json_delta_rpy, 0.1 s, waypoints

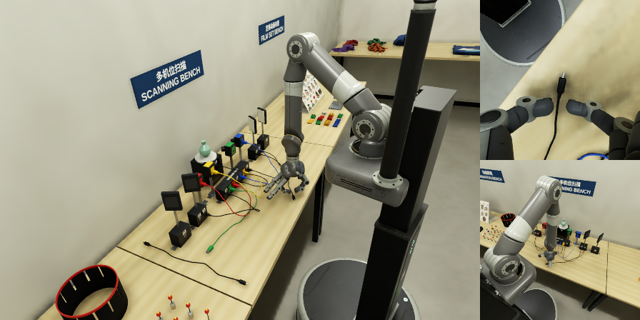R 378 28 23, -6 8 -100, 62 79 2, 17, tips 0 -21 158, 30 125 157, 0 19 160, -30 125 157. Base. Camera -272 1027 956, 60 -60 -52, -74 -67 -8

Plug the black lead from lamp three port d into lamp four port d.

{"arm": {"position": {"x": -0.7, "y": -0.2, "z": -17.1}, "rotation": {"roll": 0.0, "pitch": -0.2, "yaw": 0.0}, "thumb": {"thumb_x": 0.0, "thumb_y": 0.1, "thumb_z": 0.0}, "index": {"index_x": 0.0, "index_y": -0.6, "index_z": 0.1}, "middle": {"middle_x": 0.0, "middle_y": 0.1, "middle_z": 0.2}, "ring": {"ring_x": 0.0, "ring_y": 0.1, "ring_z": -0.1}}, "base": {"forward": 0.1, "left": 0.0, "turn_left": 0.0}}
